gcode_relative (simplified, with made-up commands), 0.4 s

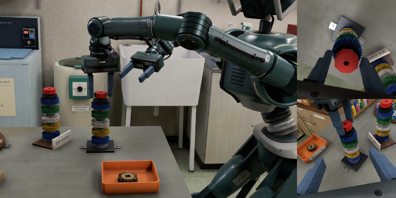R 467 -51 218, 63 65 -42, 72 -70 0, 77. L 575 54 187, -1 -3 -100, 97 23 -1, 49. Base. Camera 591 1238 520, -14 -95 -28, -99 13 4

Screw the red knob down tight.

T2 G91 G1 X-0.1 Y-0.4 Z0.4 A0.0 B-0.3 C2.8 S49.1
